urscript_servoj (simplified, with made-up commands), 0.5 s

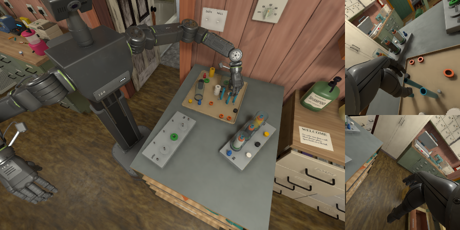R joints 109 113 -82 140 -92 80 -152, 324 -382 1174, 0 0 -100, 100 0 0, 81, tips 13 -10 103, 18 89 104, 3 90 105, -11 90 102, -24 88 86. L joints 62 76 -75 69 121 -54 -62, 509 493 972, 0 0 -100, -77 64 0, 37, tips 12 -13 105, 20 -63 105, 5 -62 106, -8 -34 55, -18 -33 50. Torso joints 800. Base. Camera 697 -198 1651, -41 41 -81, 75 67 -4
right: servoj([1.9034, 1.9734, -1.4240, 2.4508, -1.6027, 1.3877, -2.6521])
right: rq_move(0)
right: set_thumb([0.013, -0.010, 0.103])
right: set_index([0.018, 0.089, 0.104])
right: set_middle([0.003, 0.090, 0.105])
right: set_ring([-0.011, 0.090, 0.102])
right: set_little([-0.024, 0.088, 0.086])
left: servoj([1.0880, 1.3215, -1.3140, 1.2082, 2.1162, -0.9445, -1.0755])
left: rq_move(138)
left: set_thumb([0.012, -0.013, 0.105])
left: set_index([0.020, -0.063, 0.105])
left: set_middle([0.005, -0.062, 0.106])
left: set_ring([-0.008, -0.034, 0.055])
left: set_little([-0.018, -0.033, 0.050])
set_torso([0.800])
set_base([0.000, 0.000, 0.0000])

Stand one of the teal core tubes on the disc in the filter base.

left: servoj([1.0550, 1.3007, -1.3139, 1.1812, 2.1344, -0.9190, -1.1078])
left: rq_move(196)
left: set_thumb([0.013, -0.022, 0.105])
left: set_index([0.020, -0.054, 0.105])
left: set_middle([0.005, -0.051, 0.106])
left: set_little([-0.017, -0.033, 0.050])
set_base([0.000, 0.000, -0.0002])
